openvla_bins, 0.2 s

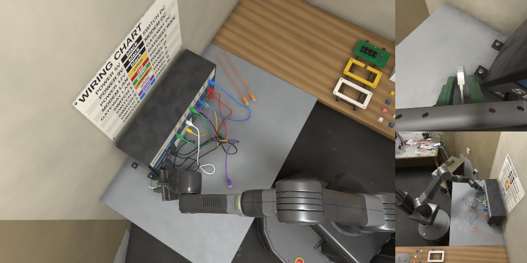R -159 212 1084, -60 21 78, -11 -98 18, 24. Base. Camera 1878, -1 -30 -95

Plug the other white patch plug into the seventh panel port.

127 128 128 128 130 129 56 128 128 128
